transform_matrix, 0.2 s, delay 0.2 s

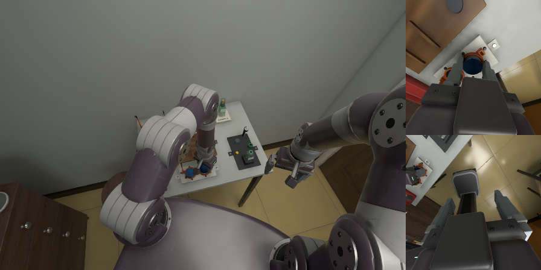R 330 -162 312, 0 0 -100, 0 -100 0, 94. L 396 125 43, 1 0 -100, -33 -94 0, 47. Base. Camera 10 20 933, 53 16 -84, 29 -96 0
right matrix: 1.000 0.000 -0.002 0.330 0.000 -1.000 0.000 -0.162 -0.002 0.000 -1.000 0.312; gripper: 0.094
left matrix: 0.943 -0.331 0.006 0.396 -0.331 -0.943 0.001 0.125 0.006 -0.003 -1.000 0.043; gripper: 0.047
base: 0.000 0.000 0.000

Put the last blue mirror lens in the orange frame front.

right matrix: 1.000 0.000 -0.002 0.330 0.000 -1.000 -0.001 -0.163 -0.002 0.001 -1.000 0.312
left matrix: 0.943 -0.332 0.006 0.397 -0.332 -0.943 0.002 0.125 0.005 -0.004 -1.000 0.038; gripper: 0.043
